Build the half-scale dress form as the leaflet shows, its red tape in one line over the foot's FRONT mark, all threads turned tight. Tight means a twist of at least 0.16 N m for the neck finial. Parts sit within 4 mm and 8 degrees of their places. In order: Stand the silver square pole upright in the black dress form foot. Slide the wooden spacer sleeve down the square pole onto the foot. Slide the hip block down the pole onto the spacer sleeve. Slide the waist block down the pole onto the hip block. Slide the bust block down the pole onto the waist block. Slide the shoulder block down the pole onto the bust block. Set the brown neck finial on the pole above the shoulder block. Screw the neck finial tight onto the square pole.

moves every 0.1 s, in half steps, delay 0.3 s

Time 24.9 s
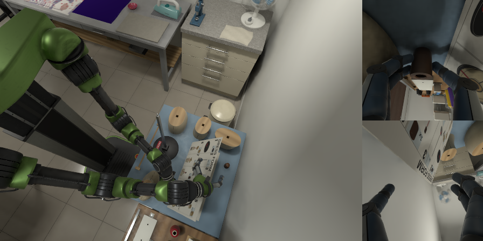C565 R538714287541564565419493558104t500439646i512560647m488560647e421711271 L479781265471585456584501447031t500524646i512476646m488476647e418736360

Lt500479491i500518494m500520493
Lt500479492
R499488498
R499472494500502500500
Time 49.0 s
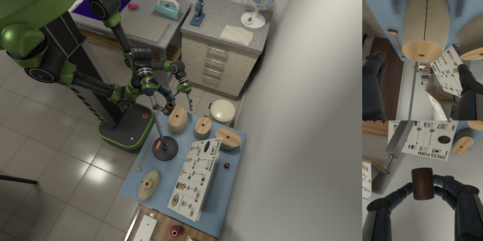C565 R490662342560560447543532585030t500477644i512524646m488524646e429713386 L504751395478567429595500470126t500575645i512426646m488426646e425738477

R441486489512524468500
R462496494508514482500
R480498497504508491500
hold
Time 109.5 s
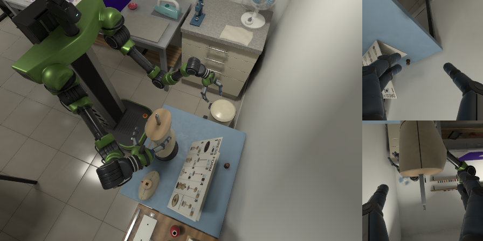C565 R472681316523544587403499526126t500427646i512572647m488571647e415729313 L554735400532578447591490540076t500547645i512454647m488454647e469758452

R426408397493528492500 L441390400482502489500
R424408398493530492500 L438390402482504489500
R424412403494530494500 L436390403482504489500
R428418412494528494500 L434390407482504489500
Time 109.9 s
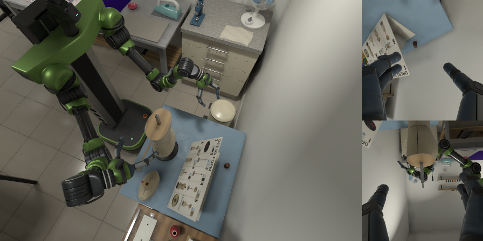C565 R461666298536546581408503539126t500427646i512572647m488571647e405715302 L545716382537571439591488541076t500547645i512454647m488454647e469751440

R441434432495522496500 L432390408482506489500
R457452453496516497500 L430390409482506489500
R477472476499510498500 L427390411481506490500
L426392413481508490500
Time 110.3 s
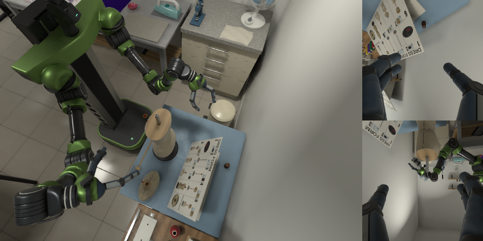C565 R449652281551547572416508554126t500427646i512572647m488571647e393701295 L534698365539562432591486540076t500547645i512454647m488454647e466742428

L421392413483508491500
L420394414484510493500
L412398414484510493500
L406404415485510494500
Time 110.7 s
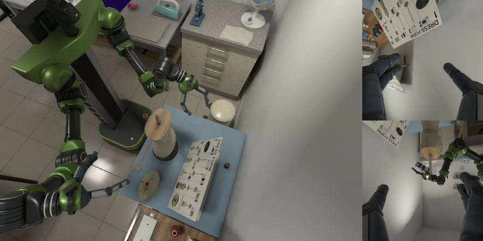C565 R445647276555547569419509559126t500427646i512572647m488571647e388695293 L522680350540552425591485538076t500547645i512454647m488454647e461731417

L396418414487510493500
L389434413491512496500
L380458414494512497500
L376478414496512497500
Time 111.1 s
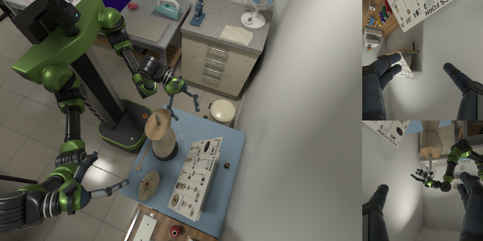C565 R445647276555547569420509559126t500427646i512572647m488571647e388695293 L507663334537545419593485534076t500547645i512454647m488454647e453720407

L375506412497512499500
L380528409498512501500
L391554408499512503500
L404574407502510503500
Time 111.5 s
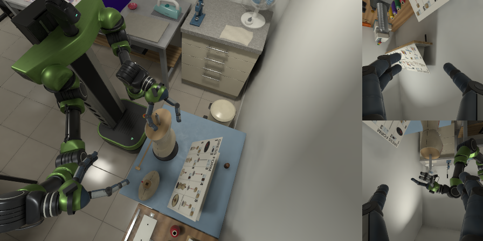C565 R445647276555547569419509559126t500427646i512572647m488571647e388695293 L487656319532541415595484528076t500547645i512454647m488454647e441713399

L420596412503508505500
L432610417503508505500
L445624428502506508500
L455634436502504508500
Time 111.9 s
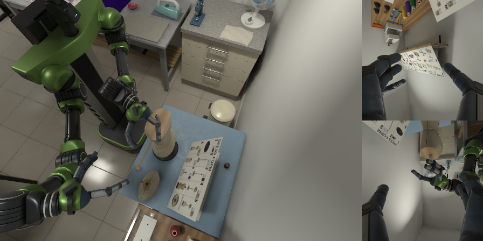C565 R445647276555547569419509559126t500427646i512572647m488571647e388695293 L469665303526542413596485522076t500547645i512454647m488454647e428715396

L469644449502500508500
L477650460502498508500
L486654471504494507500
L489656481504492507500
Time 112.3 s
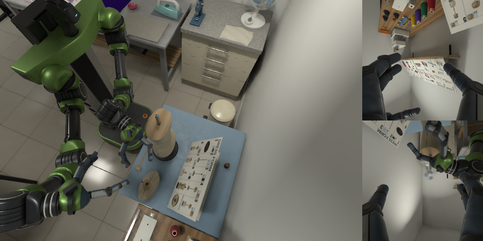C565 R445647276555547569419509559126t500427646i512572647m488571647e388695293 L460686290522545413598489519076t500547645i512454647m488454647e421723396

L489656488502490508500
L486658496502490508500
L486658503502490508500
L484658509501488506500
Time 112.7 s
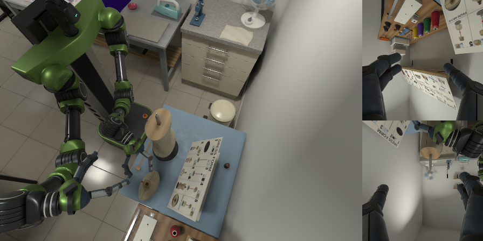C565 R445647276555547569419509559126t500427646i512572647m488571647e388695293 L457713285523547415597493522076t500547645i512454647m488454647e418734400

L486652515501488506500
L484642516499488507500
L487612517
L489582513500494504500
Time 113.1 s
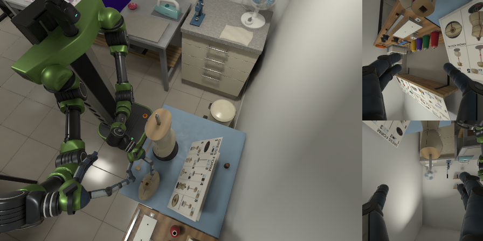C565 R445647276555547569419509559126t500427646i512572647m488571647e388695293 L455740285526549417596497529076t500547645i512454647m488454647e415745405

L494544510
hold
hold
hold
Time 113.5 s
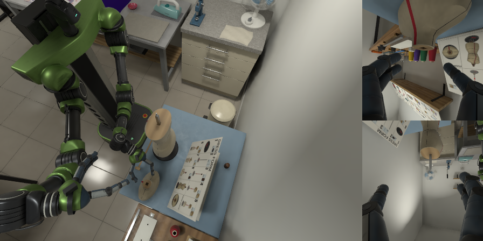C565 R445647276555547569419509559126t500427646i512572647m488571647e388695293 L453758287529550418594500533076t500547645i512454647m488454647e413752410

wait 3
L499496503
hold
hold
L502504499
L503512494
L506524483
L509534472
